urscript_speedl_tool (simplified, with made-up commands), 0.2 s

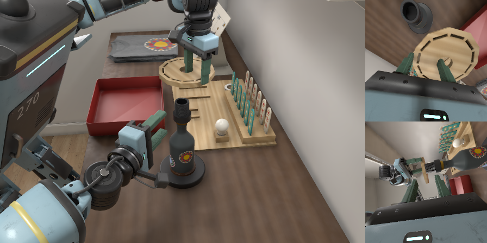R -53 438 562, 47 0 88, 0 100 0, 44. L 36 408 747, 0 100 0, -58 0 82, 60. Base. Camera 695, 0 61 79, 100 1 0

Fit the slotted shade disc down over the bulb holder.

right: speedl(in_tool([0.000, 0.000, 0.000, 0.00, 0.00, 0.00]), a=5)
right: rq_move(153)
left: speedl(in_tool([0.130, -0.163, -0.085, -0.01, 0.00, -0.33]), a=5)
left: rq_move(140)
set_base([0.000, 0.000, 0.00])
